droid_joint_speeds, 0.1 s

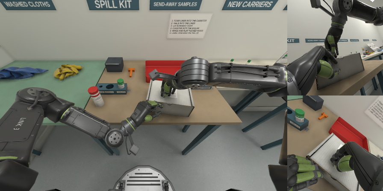R joints 102 44 -89 128 65 -83 87, 433 -98 920, 1 10 -100, 100 2 2, 0, tips 13 43 123, 22 50 125, 3 50 124, -12 51 122, -27 53 109. L joints 82 31 -124 131 126 66 -38, 371 -75 884, 40 -81 -42, -53 17 -83, 5, tips 15 -32 125, 16 -61 125, 6 -44 74, -10 -40 66, -22 -39 60. Torso joints 289. Base. Head 0 46. Camera 102 0 1259, 69 0 -72, 0 -100 0

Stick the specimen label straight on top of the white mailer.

[0.00, 0.00, 0.00, 0.00, 0.00, 0.00, 0.00, 1.00, 0.000, 0.000, 0.000, 0.000, 0.000, 0.000, 0.000, 0.000, 0.000, 0.000, 0.000, 0.000, 0.000, 0.000, 0.000, 0.00, 0.00, 0.00, 0.00, 0.00, 0.00, 0.00, 0.95, 0.000, 0.000, 0.000, 0.000, 0.000, 0.000, 0.000, 0.000, 0.000, 0.000, 0.000, 0.000, 0.000, 0.000, 0.000, 0.000, 0.000, 0.000, 0.00, 0.00, 0.00]
